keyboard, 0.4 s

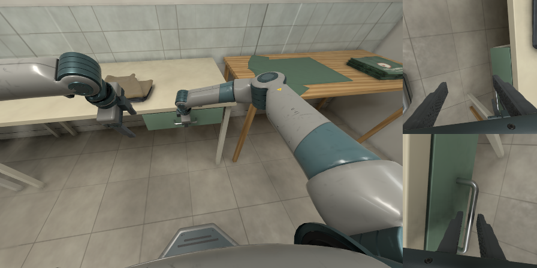R -96 586 616, -7 92 38, 14 39 -91, 28. L -278 375 391, -5 93 37, -13 -38 92, 90. Base. Head -8 48. Camera 1306, 0 75 67, 100 0 0

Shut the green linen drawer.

R> d4 r38 s20 i1 e1 z23
